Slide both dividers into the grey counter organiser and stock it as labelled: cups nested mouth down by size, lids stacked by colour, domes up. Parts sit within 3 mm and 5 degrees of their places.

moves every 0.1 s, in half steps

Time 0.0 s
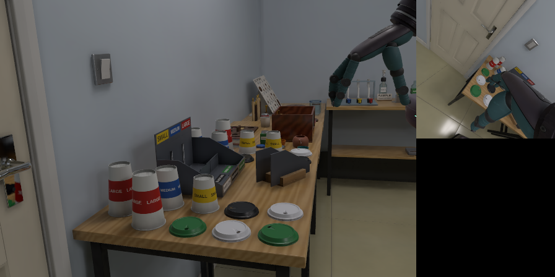C512 R574522424500600500403500523096t515488623i521606624m504606625r487607622l472604602e656431479

R501498503
B505501498
B516505494
B531510488
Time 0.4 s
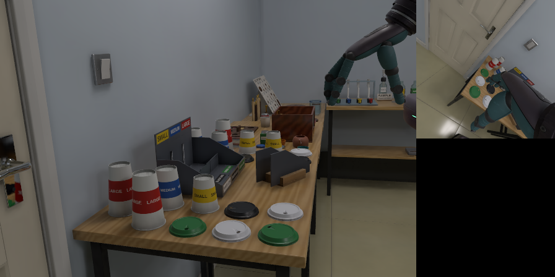C512 R570522425500600500403500524096t515488623i521606624m504606625r487607622l472604602e654431479

B545514483
B553516481
B554516481
B548514482
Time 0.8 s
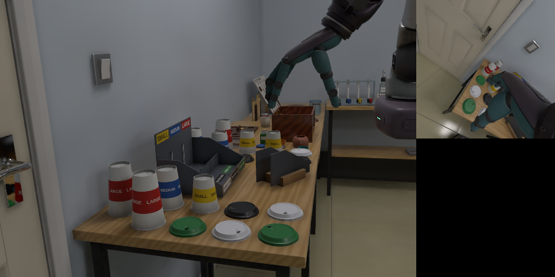C512 R541522430500600500404500529096t515488623i521606624m504606625r487607622l472604602e631431479

B537511485
B522506491
hold
hold
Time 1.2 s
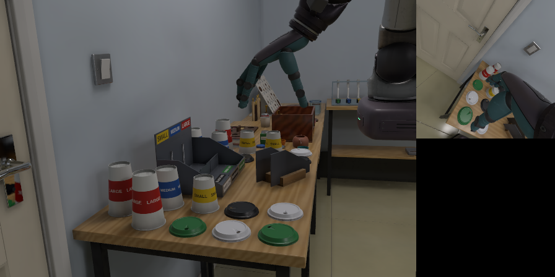C512 R531522433500600500405500531096t515488623i521606624m504606625r487607622l472604602e618431481

hold
hold
hold
hold
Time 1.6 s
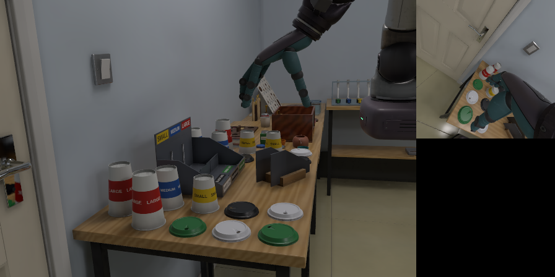C512 R532522433500600500405500531096t515488623i521606624m504606625r487607622l472604602e619431480

hold
hold
R505506519497502501500t500503501i500497501m500496500r500497500l500498501
R508514541497504501500t500512501i500488501m500488500r500488500l500491505
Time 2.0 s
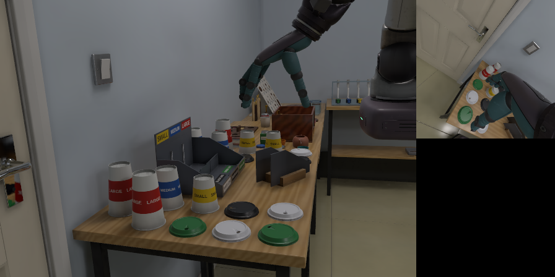C512 R532523434500600500405500531096t515490624i521604625m504604625r488604622l472603603e619431480

R514528574495508502500m500488500r500488500l500492504
R518536599492512503500t500512500i500489500m500488500r500489500l501493503
R520546620491514505500t500511500i500489500m500488500r500488500l501489503
R522550630490516507500t500513500i500488500m500488500r500488500l500487502
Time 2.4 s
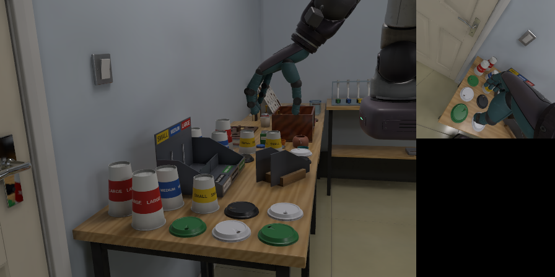C512 R534529449498600496407500537066t515506624i521587626m504587625r488588622l473587610e621428486

R522552634490516507500t500513500i500489500m500488500r500488500l499489500
R524552635489518504500t500511500i500489500m500488500r500488500
R524552635489516504500t500510500i500488500m500488500r500488500l500492499
R524554635489516504500t500509500i500487500m500488500r500488500l500489500
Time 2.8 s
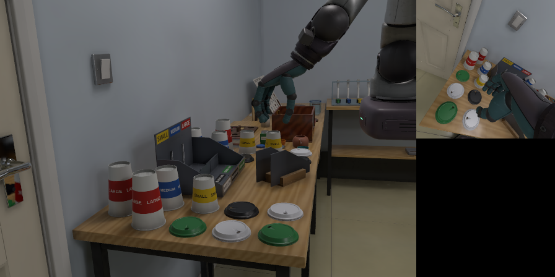C512 R538537471494599490411499546036t515520625i521572626m504572625r488572622l473575609e624426493

R522554634490516507500t500510500i500494500m500495500r500495500l500495500
R524552630491516505500t500503500i500496500m500496500r500496500l500495500
R522546614491514505500t500504500m500498500r500498500
R518538598494512504500t500503499i500496499e502516444
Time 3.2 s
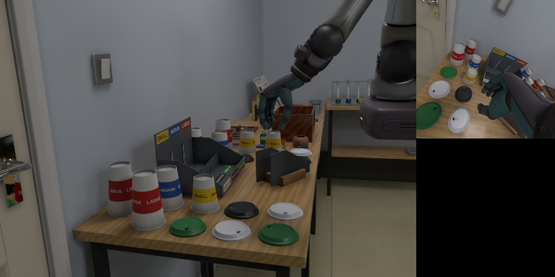C512 R541546491490598486415499553024t515527625i521566626m504566625r488567622l472568609e625426493

R517536586495512502500t501510498i500494499m500497499e507538394
R518532580495512502500t500501500i500500499m500499500e509574334
R516530579495510502500i500502501e498600314
R514526578494510504500i500503501m500501500e475604338
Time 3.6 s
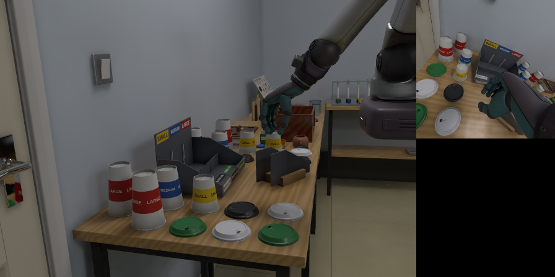C512 R544552504488598483419500558020t515529624i521565625m504565625r488566622l472568609e625435472

R513528586493510506500e440602378
R515534605492512508500e393602410
R518544619490514507500e349606441
R520550629490516507500e314606480
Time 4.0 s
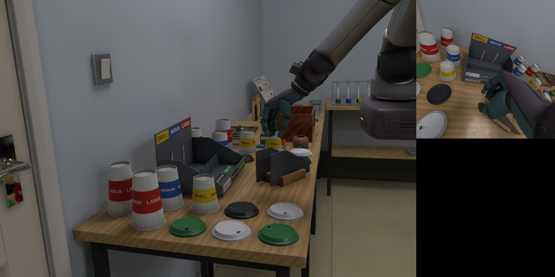C512 R546558520484597480423501564021t515529624i521565626m504565625r488566622l472568609e611452454

R520552633490516507500e297600525
R522552634490516507500e294594567
R523552632490516507500e305590601
R523552623491514505500e331584618
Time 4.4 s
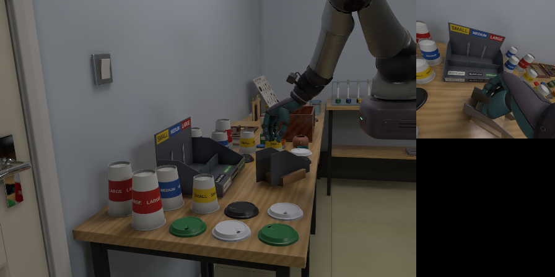C512 R549566541479595477429501570021t515529624i521565626m504565625r488566622l472568609e578468462

R521552607491514505500e365576620
R517546577492510503500e406562596
R513538549495508502500e441548566
R508526527e467534536
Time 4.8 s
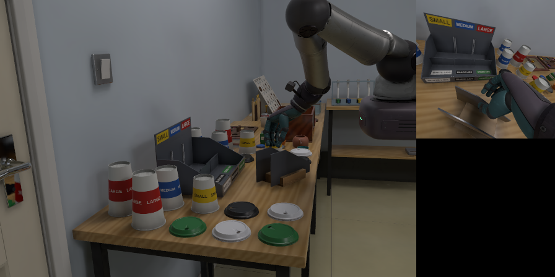C512 R551574554476594474433503574021t515529624i521565626m504565625r488566622l472568609e559479479

R506518516
R503510508499502502500
hold
hold
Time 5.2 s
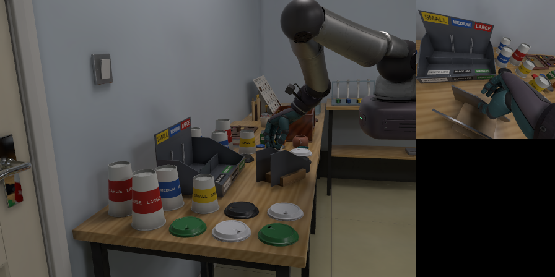C512 R551575555475593474434503575021t515529624i521565626m504565625r488566622l472568609e557482481

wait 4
R504498502
R505498502
hold
R504498502
hold
hold
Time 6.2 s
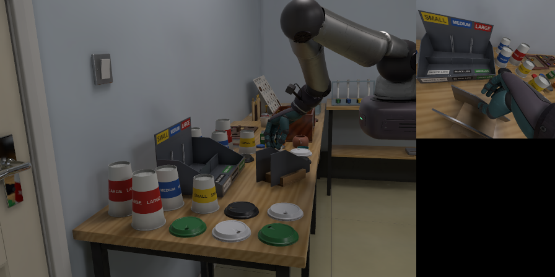C512 R552575555475593474434503575021t515529624i521565626m504565625r488566622l472568609e557481481

R500512496498500499500
R495526491499500497500
R493534490
R492532492
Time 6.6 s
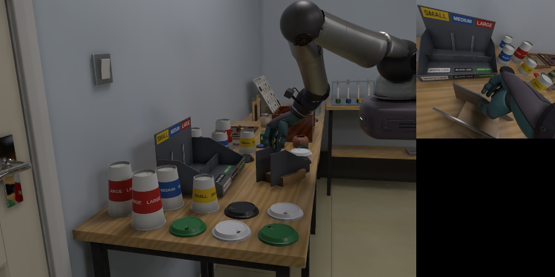C512 R551579554476593474434504575021t515529624i521565626m504565625r488566622l472568609e556483481

R496524494
R497516497e498520495
R501508498
hold
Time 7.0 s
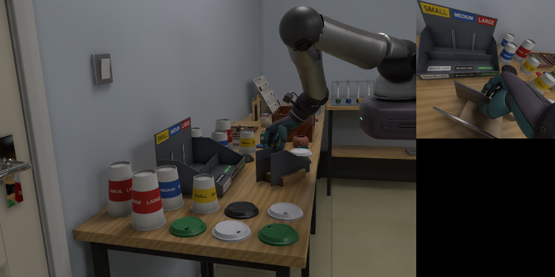C512 R550582553476593474434504575021t515529624i521565626m504565625r488566622l472568609e556486480

hold
R502500501
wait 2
Rt501512500i500491500m500490500
hold
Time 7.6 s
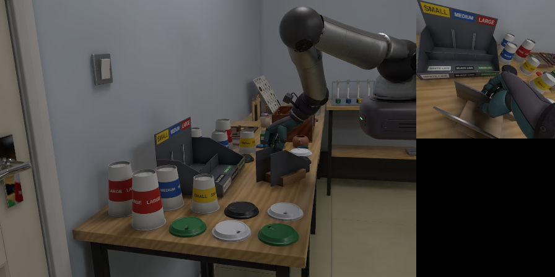C512 R550582553476593474434504575011t515534625i521561626m504560625r488566622l472568609e556487480

Rt501510499i500490498m500489498
Ri500493498
Rt500503499m500496498
Rt500505499i500495499m500494498
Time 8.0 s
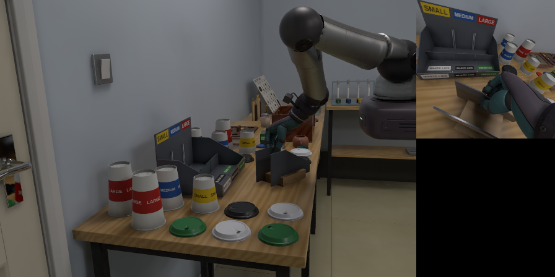C512 R550582553476593474434504575000t516539624i521554625m504554624r488566622l472568609e556487480

Rt500507498i499493498m501493497
Rt500509497i499492497m501492497
Rt500512496i499492497
Rt500515495i499492496m500493496
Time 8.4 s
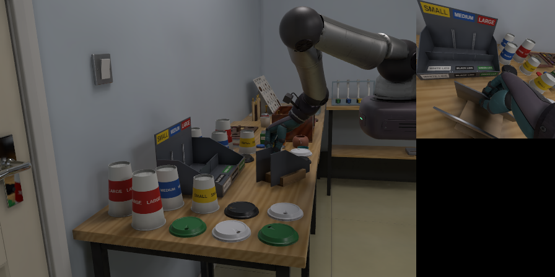C512 R550582553476593474434504575000t516538625i521552624m505552624r488566622l472568609e556487480

Rt500517494
hold
hold
R504482502
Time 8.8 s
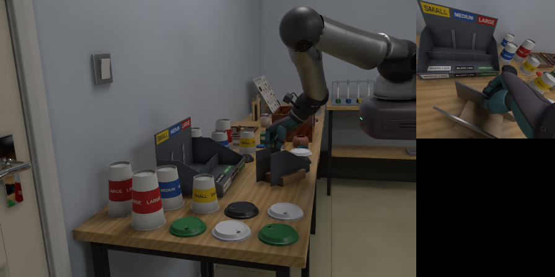C512 R550582553476593474434504575000t515539624i520552624m504552624r488566622l472568609e556487480

R502462501499502502500
R499436502499508502500e534432482
R491422505498518504500e551414472
R473422512498530505500e564410464
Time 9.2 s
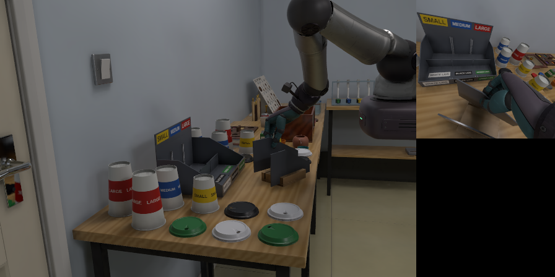C512 R549572553474593475438504578000t515539624i520553624m504552624r488566622l472568609e560478478

R454432519498538505500t498503499i501499500m500501500
R434446526499542508500t498505498i502498500m501501500
R422456529499544508500t498507497i502497499m501501500
R416464533499546508500t499509496i501495498m501499499e538448497
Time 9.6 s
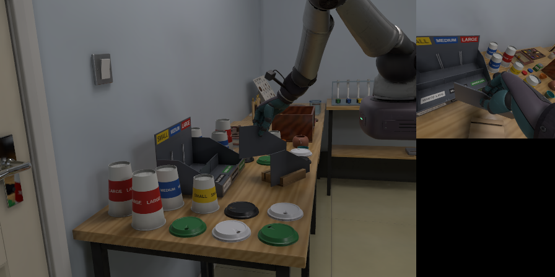C512 R538564557465592481458503591000t514539624i522553625m505555625r488566622l472568609e570465474

R414466532499548508500t499511496i500494497m500496498
R412466531499548508500t500512496i498493497m500493497
R412466531499548508500
R413466534499546508500
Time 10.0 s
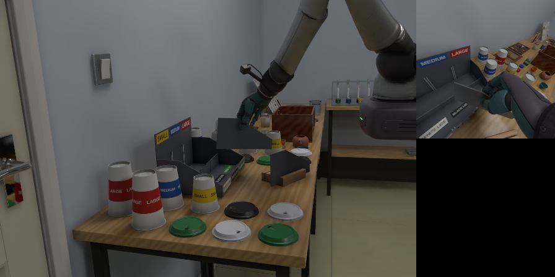C512 R523559563457590490483503599000t514540624i521553624m505554624r488566622l472568609e574455479

R413468534500546509500
R411472533500546509500
R412480531500546509500
R417494529499544508500e472500575
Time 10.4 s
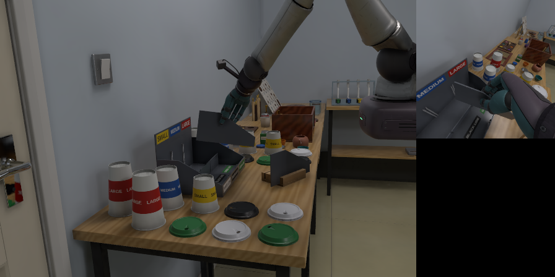C512 R508555569451587502509502600000t514540624i521553624m505554624r488566622l472568609e575447493

R427506527497538507500
R445512522498530505500
R462510516498522504500
R478506510
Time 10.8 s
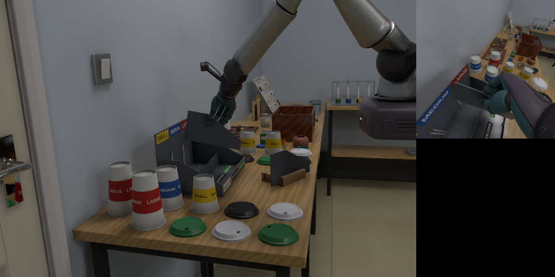C512 R498556572450586510525504597000t514540624i521553624m505554624r488566622l472568609e570450501

R487502505499508502500
R494500504
hold
hold
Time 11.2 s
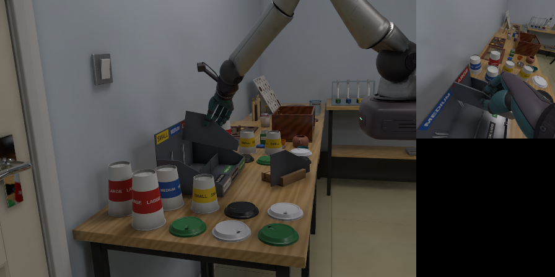C512 R497557573450586511528504596000t514540624i521553624m505554624r488566622l472568609e568451502

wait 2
R502500501502502501500
R500500500503504499500
R498500499503508497500
R498498499503508497500
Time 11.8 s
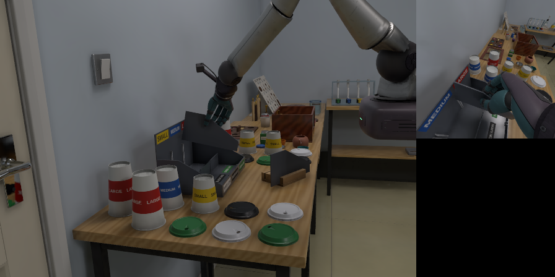C512 R496557573451586513530503595000t514540624i521553624m505554624r488566622l472568609e568452501

R497498501504510495500
R498500499504510495500
R498502499504510495500
R500506500
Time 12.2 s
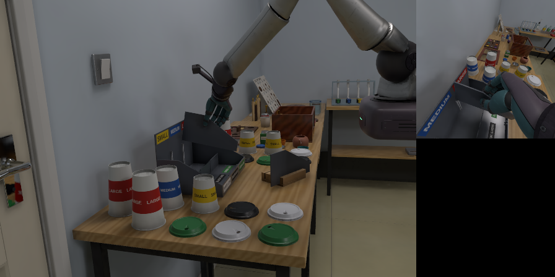C512 R496557573454587518536500593000t514540624i521553624m505554624r488566622l472568609e566454500

R499510502
R501512503500502500500
R502514501
R504514502
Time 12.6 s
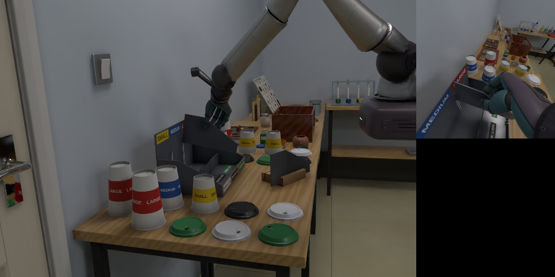C512 R496559573455587519537499593000t514540624i521553624m505554624r488566622l472568609e565456500

R504514502
R504512502
R502514501
R502514501
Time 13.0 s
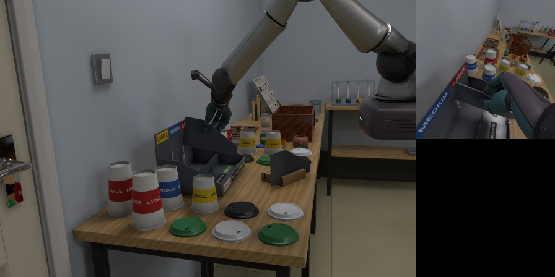C512 R496562573455587519537499593000t514540624i521553624m505554624r488566622l472568609e564457500

R502514501
R504514502
R504514502
R504514502
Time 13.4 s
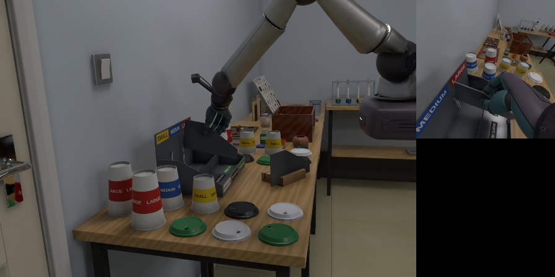C512 R496564573455587519537499593000t514540624i521553624m505554624r488566622l472568609e562459499

R502514501
R502514501
R502514501
R502512501
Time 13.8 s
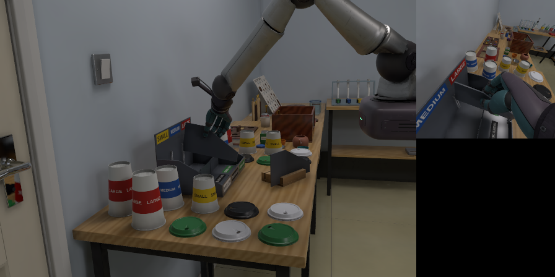C512 R496567573455587519537499593000t514540624i521553624m505554624r488566622l472568609e561461499

R502512501
R502514501
R502514501
R502514501501500498500
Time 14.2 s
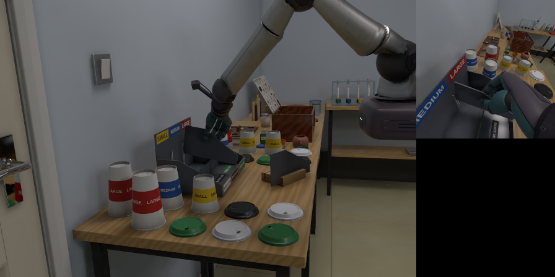C512 R495570573455587519537499593000t514540624i521553624m505554624r488566622l472568609e560463498

R499512502
R499514502499500497500
R498514504497500497500
R498512504498500495500
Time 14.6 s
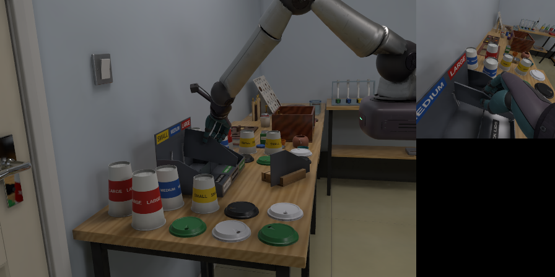C512 R495572573456588518537499593000t514540624i521553624m505554624r488566622l472568609e559465499

R496510505497500492500
R495510502498500490500
R495512502496500489500
R496512505498500490500
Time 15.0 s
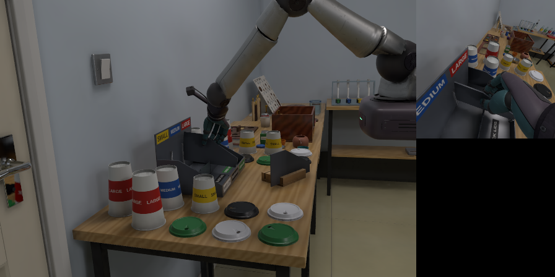C512 R494574573461591517537499593000t514540624i521553624m505554624r488566622l472568609e557466502

R496512505497500492500
R496512505497500492500
R497512503497500492500
R497512503497500492500
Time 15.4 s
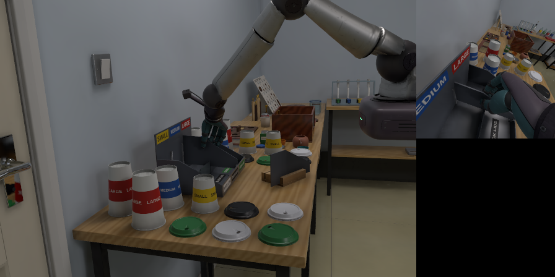C512 R493576574466593515537498593000t514540624i521553624m505554624r488566622l472568609e556467505

R497512503497500492500
R497514503e491510520
R497514501498500495500
R501514503
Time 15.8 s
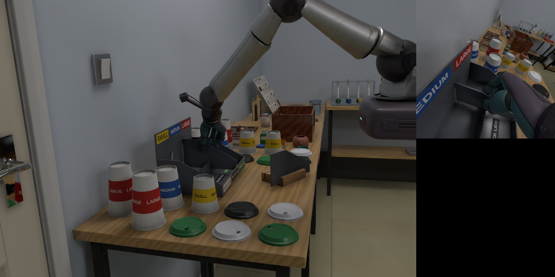C512 R492579574469594514537498593000t514540624i521553624m505554624r488566622l472568609e555469508

R501514503499500497500
R501512503
R502512501
R502512501
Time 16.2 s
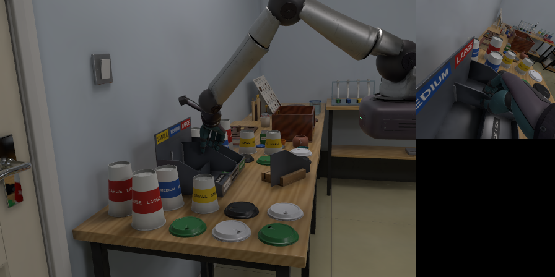C512 R492581574470594514537498593000t514540624i521553624m505554624r488566622l472568609e554471509

R502512501
R502510501
R502506501
hold
Rt499503499i500499499m499498499
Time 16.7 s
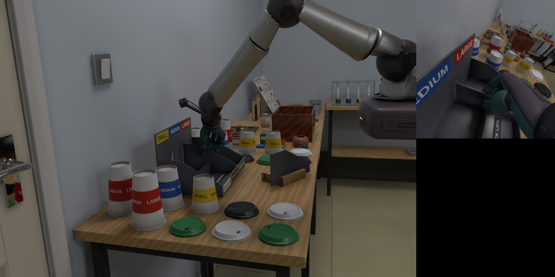C512 R492583574470594514537498593000t514540624i521553624m505554624r488566622l472568609e553472509

Rt499504499m499497498
Rt499506499i499497500m499495498
Rt500508498i499496499m500494497
Rt500504499i500498499m501497499
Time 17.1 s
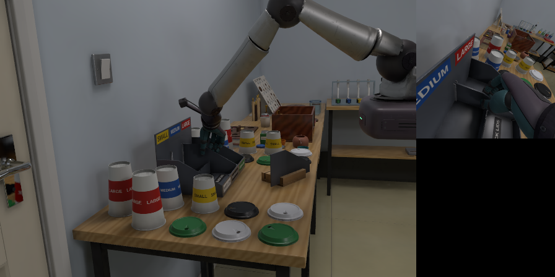C512 R492583574470594514537498593000t513539625i521553625m503553624r488566622l472568609e553472509

Rt500500499i501501499m501501500
Rt500498500i501503500m500503500r500503500l500503500
Rt500496500i500505500m500505500r500505500l500505500
R502488501500496500500t501490500i500510501m500510501r500508500l500508500
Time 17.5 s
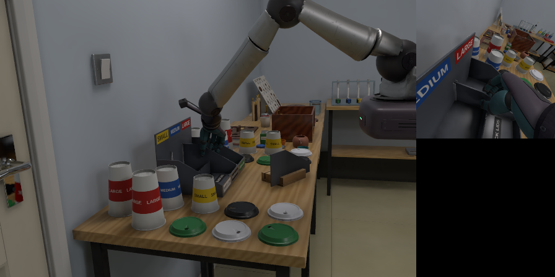C512 R492583574470594514537498593006t513536625i521557624m503558624r488570622l472572609e553472509

R504468502500490500500r500503500l500503500
R505440502500480500500t501494500i500506501r500497500l500497500
R510416502497472501500t501498500r500493500l500493500
R522408494497466501500l500495500
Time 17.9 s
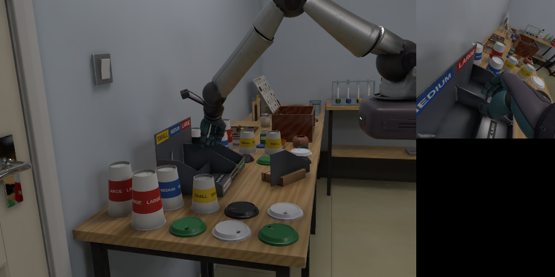C512 R493574574468594510526499597021t515528624i521564625m504565625r488568622l472569609e557465509

R543418486497466501500i500501500
R568444473497464501500e563422480
R594470465497462501500e560438458
R611492457497458501500e552460427
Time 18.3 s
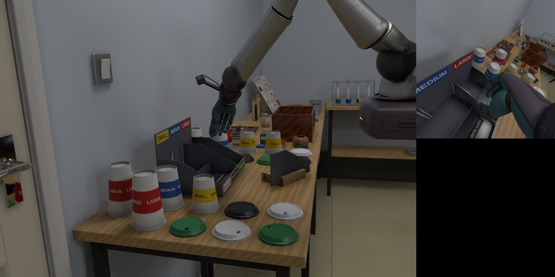C512 R503565569467594502505500600022t515528624i521565625m504565625r488566622l472568609e567452506

R626506452497454501500
R632512447496454498500
R636512444496452500500
R633508445496452500500
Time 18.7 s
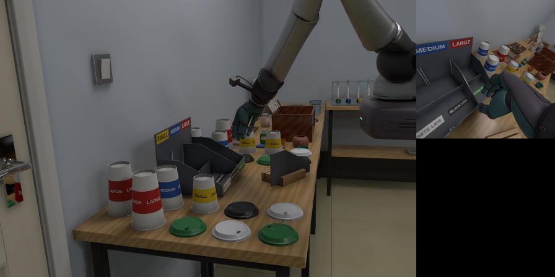C512 R525567560468594491479502598022t515528624i521565625m504565625r488566622l472568609e572455483

R630504448497452503500e512596372
R629502449497452503500e505582413
R630506448497452503500e494574445
R623512449497452503500e476568474
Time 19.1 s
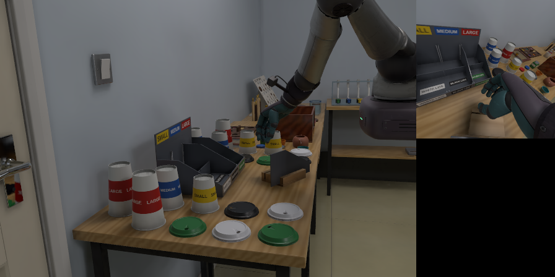C512 R546568551471594482454503589022t515528624i521565625m504565625r488566622l472568609e573470465

R612520453497456503500e459570499
R590526463497464501500e452570514
R563530475497472501500
R540528485497480501500
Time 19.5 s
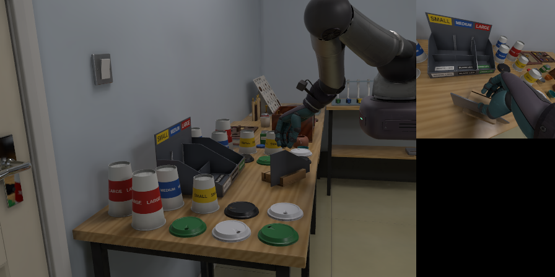C512 R560572544474594476437503578022t515528624i521565625m504565625r488566622l472568609e566481465

R523524493
R512514497498494499500
R507508499
hold
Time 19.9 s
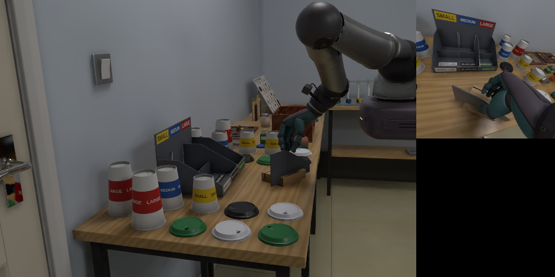C512 R561575543476593474434504575022t515528624i521565625m504565625r488566622l472568609e563486468

hold
hold
R499514497
R493528495
R492536492e497534492
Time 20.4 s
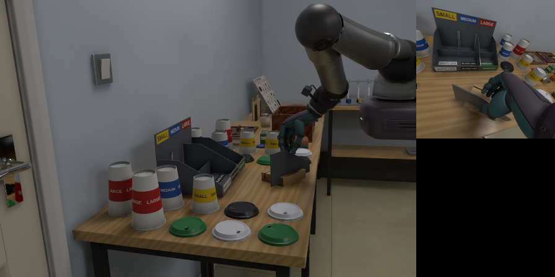C512 R561577543476593474434504575022t515528624i521565625m504565625r488566622l472568609e562487468

R492534492e498534490
R496526494e499526493
R498518495e502518496
R501510498e501510498
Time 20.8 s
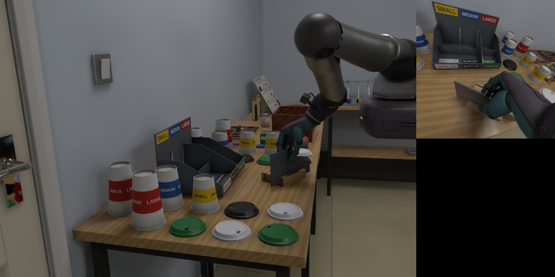C512 R560582542476593474434504575022t515528624i521565625m504565625r488566622l472568609e561492467

Re503504499
hold
hold
hold
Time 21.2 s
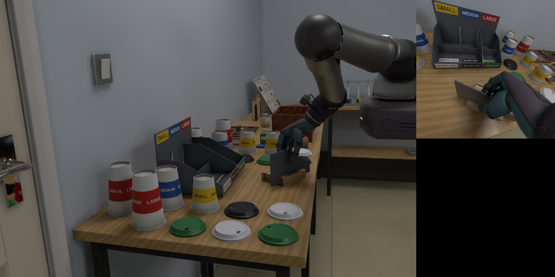C512 R560582541476593474434504575022t515528624i521565625m504565625r488566622l472568609e562492467

hold
Rt501513499i500492500m500490499
hold
Ri500491499m501489498
